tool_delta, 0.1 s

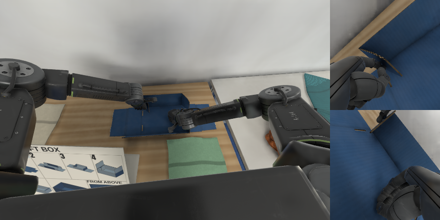R 41 635 329, 0 100 0, -44 0 90, 0, tips 13 36 102, 17 46 103, 4 48 103, -11 53 103, -23 54 92. L -115 574 348, 6 95 -32, 18 -33 -93, 0, tips 27 -66 79, 24 -92 102, 5 -34 54, -8 -31 49, -19 -31 46. Base. Head -6 57. Camera 648, 0 84 54, 100 0 0

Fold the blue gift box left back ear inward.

R500498504500500500515t499491503i500509503m500507503l500500500 L474503488493497507500t500500500i500500500m500500500r500500500l500500500 B500500500
